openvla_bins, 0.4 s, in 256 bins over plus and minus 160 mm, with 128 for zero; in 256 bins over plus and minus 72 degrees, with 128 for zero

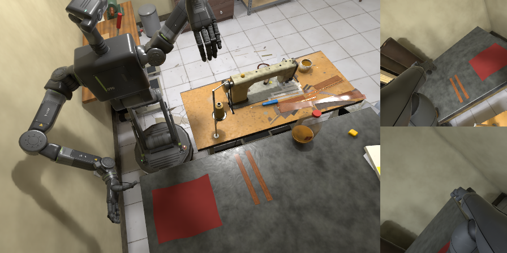R -258 320 878, 93 25 -28, -36 84 -42, 96, tips 15 -36 107, 21 130 107, 4 130 108, -13 131 104, -30 123 86. L 29 -270 689, 14 49 86, -25 -82 51, 96, tips 15 36 106, 21 -130 107, 4 -130 108, -13 -131 105, -31 -125 84. Camera 1039, -14 -49 -86

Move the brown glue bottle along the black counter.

128 128 128 128 128 128 255 128 128 128 128 128 128 128 128 128 128 128 128 128 128 128 139 126 127 124 124 124 255 128 128 128 128 128 128 128 128 128 128 128 128 128 128 128
